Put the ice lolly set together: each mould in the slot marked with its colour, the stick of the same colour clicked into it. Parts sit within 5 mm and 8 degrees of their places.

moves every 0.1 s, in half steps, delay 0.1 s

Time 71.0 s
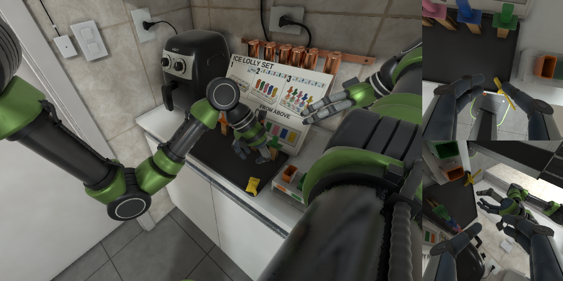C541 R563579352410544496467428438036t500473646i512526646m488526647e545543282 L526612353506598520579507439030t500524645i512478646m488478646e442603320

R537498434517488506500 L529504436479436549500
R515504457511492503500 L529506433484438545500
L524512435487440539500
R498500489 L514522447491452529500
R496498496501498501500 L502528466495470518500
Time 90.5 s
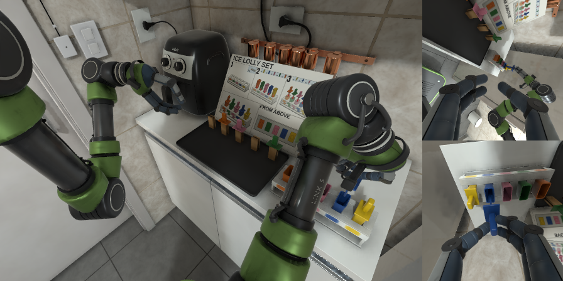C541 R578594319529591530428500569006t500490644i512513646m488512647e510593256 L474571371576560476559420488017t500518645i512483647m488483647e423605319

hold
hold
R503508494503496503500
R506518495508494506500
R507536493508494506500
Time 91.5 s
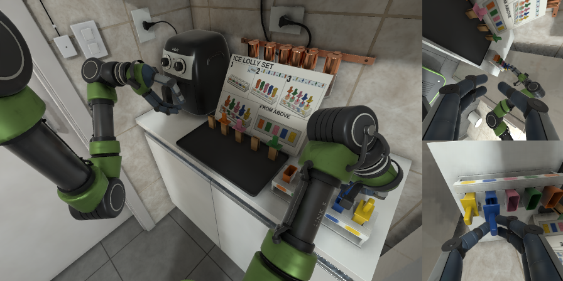C541 R579608319526590534426495567006t500490644i512513646m488512647e507597250 L475571371576560476559420488017t500518645i512483647m488483647e423605319

R499526499
R500520497
R500526497
R500526497
R500522497
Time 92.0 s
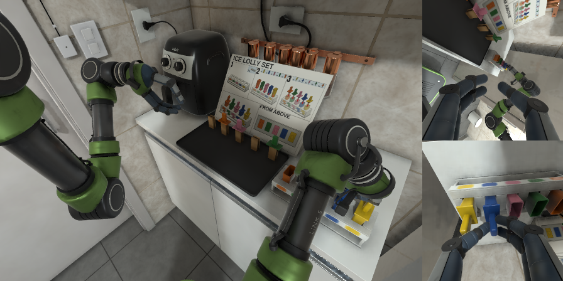C541 R579611319526590535426495567006t500490644i512513646m488512646e506598249 L474571370576560476559420488017t500518645i512483647m488483647e423605319

hold
hold
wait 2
R499510496t500510496i500492497m500490496
R499508496t500499500i500499500m500499500
R499504496t500498500i500501500m500501500
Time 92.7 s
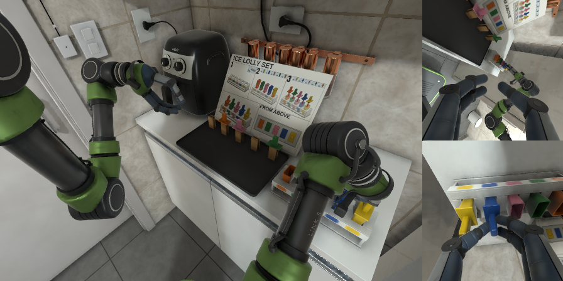C541 R579612319526590535426495567006t500489644i512513646m488513647e506598248 L474571371576560476559420488017t500518645i512483647m488483647e423605319

R499498496t500497500i500502500m500502500
R497476494t500497500i500504500m500504500
R495448491t500495500i500505500m500505500
R489416491500496500500t500495501
R483398499499492501500i500501501
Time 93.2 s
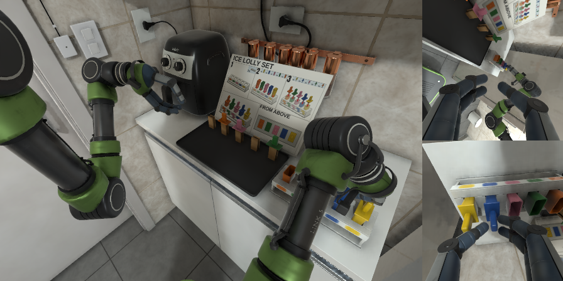C541 R579608318526590534426496567017t500484645i512518646m488517647e506598249 L475571371576560476559420488017t500518645i512483647m488483647e423605319

R468414537496472504500t500498501
R452446578493452507500
R439482612491438508500t500499500
R433502626491432508500
R429514627493430507500
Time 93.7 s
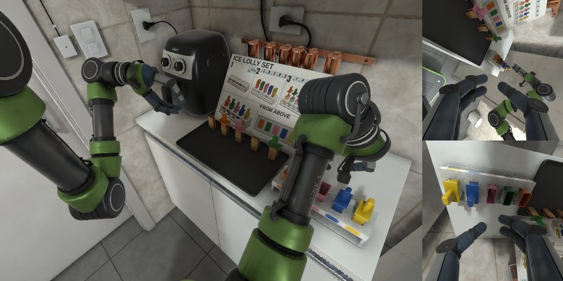C541 R571596331513593535411495546021t500481646i512518647m488519647e509593258 L475571371576560476559420488017t500518645i512483647m488483647e423605319

R424520625495428507500
R423520624497428506500i500501500
R422518625500428506500
R420516624503428503500
R420512624506428503500
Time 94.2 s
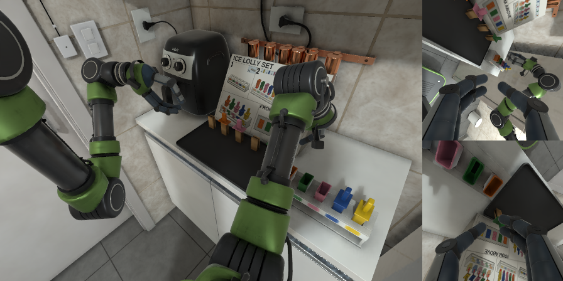C541 R555600357491594532400492497021t500480645i512519647m488519647e509587269 L474571371576560476559420488017t500518645i512483647m488483647e423605319

R419506625508430500500
R419500625511430501500
R419496625514432498500
R419494622517436498500
R421504612517444498500
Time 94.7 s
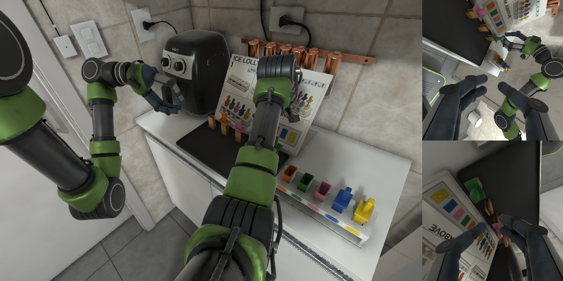C541 R538601383476593528414493449021t500480645i512519647m488519647e508578281 L474571371576560476559420488017t500518645i512483647m488483647e423605319

R427514598517454498500
R444524569513470499500
R463526542510484499500
R479522519506494500500
R490514507
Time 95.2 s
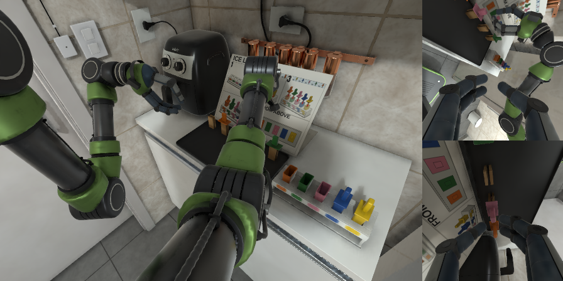C541 R526604400469591528430499428021t500480645i512519647m488519647e506569290 L474571371576560476559420488017t500518645i512483647m488483647e423605319

hold
hold
hold
hold
R490522504
R485542511
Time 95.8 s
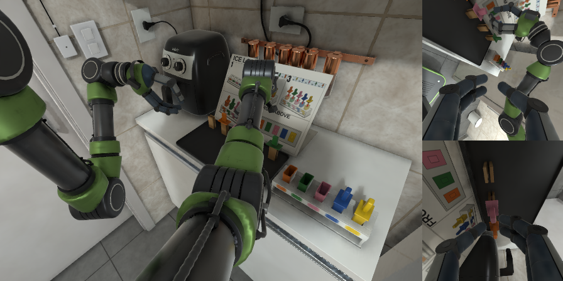C541 R525606401469591529431500428021t500480645i512519647m488519647e505568290 L474571371576560476559420488017t500518645i512483647m488483647e423605319

R480552513
R484544512
R488530508
R493516504
hold
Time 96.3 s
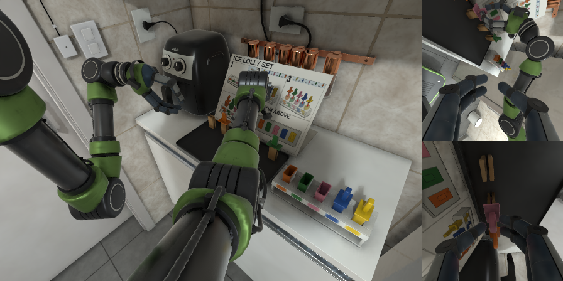C541 R522614404469591529431499428021t500480645i512519647m488519647e504567291 L474571371576560476559420488017t500518645i512483647m488483647e423605319

hold
hold
Rt500504500i500495500m500495500
Rt500505500i500494500
Rt500505500i500494500m500494500
Rt500505500i500494500m500494500
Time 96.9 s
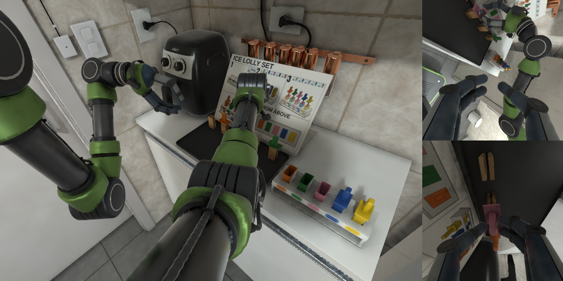C541 R522615404469591529431500428015t500483645i512516647m488516647e504567292 L474571371576560476559420488017t500518645i512483647m488483647e423605319

Rt500505500i500494500m500494500
Rt500501500i500498500m500499500
Rt500509496i500493497m500493497
Rt500517491i500486493m500487493
Rt500523488i500482491m500482491
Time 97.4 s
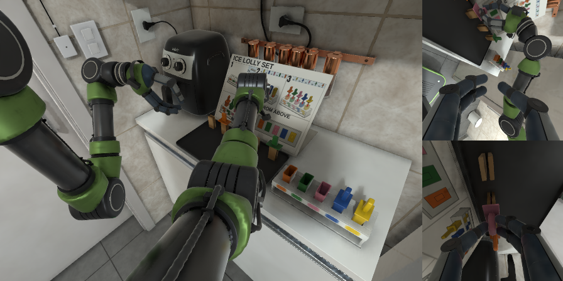C541 R522615404469591529431500428008t500486646i512512647m488512647e504567291 L474571371576560476559420488017t500518645i512483647m488483647e423605319

hold
Ri500482491m500482492
hold
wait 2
R500494497
R500476497
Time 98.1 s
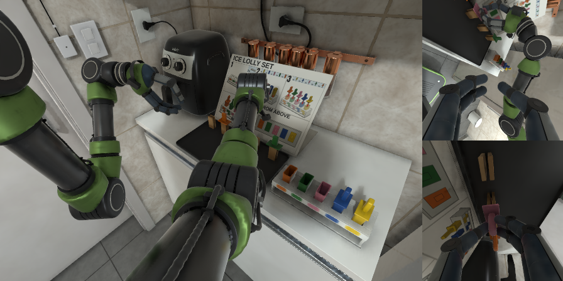C541 R522615404469591529431499428006t500488645i512511647m488511646e504567292 L474571371576560476559420488017t500518645i512483647m488483647e423605319

R500452497
R500420497
R502398493499502499500
R517396474496512498500
R535410449490526498500
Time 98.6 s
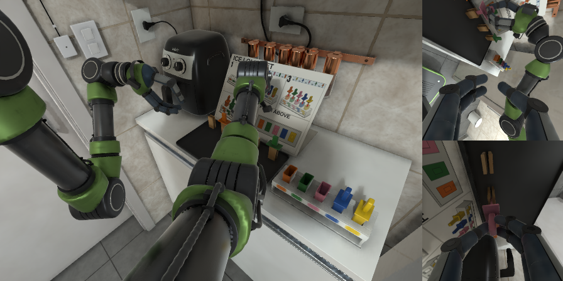C541 R522605404469591529430500428006t500488645i512511646m488511646e504566292 L474571371576560476559420488017t500518645i512483647m488483647e423605319

R556446419487544498500
R570480396486558499500
R579502382487568498500
R581506375490572498500
R580502374492574497500
